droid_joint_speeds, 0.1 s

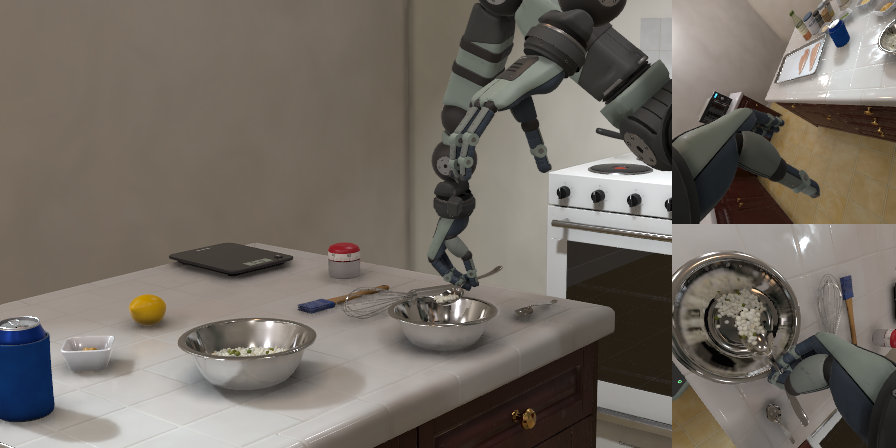R joints 143 23 -48 122 -6 -13 -5, 251 -475 80, -49 30 -82, 54 -64 -55, 0, tips 13 31 104, 17 42 103, 4 33 92, -10 46 102. L joints 155 17 62 110 63 -19 1, 460 62 354, 0 0 -100, -100 0 0, 81, tips 13 10 103, 18 -89 104, 3 -89 105, -11 -90 102. Torso joints 837. Camera 978 1110 531, -30 -93 -20, -95 31 -2

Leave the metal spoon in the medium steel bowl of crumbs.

[-0.31, -0.43, 0.28, -0.11, 0.36, -0.31, 0.35, 1.00, 0.000, 0.000, 0.000, 0.000, 0.000, 0.000, 0.000, 0.000, 0.000, 0.000, 0.000, 0.000, 0.01, 0.00, 0.01, 0.01, 0.00, 0.00, 0.01, 0.00, 0.000, 0.000, 0.000, 0.000, 0.000, 0.000, 0.000, 0.000, 0.000, 0.000, 0.000, 0.000, -0.001]
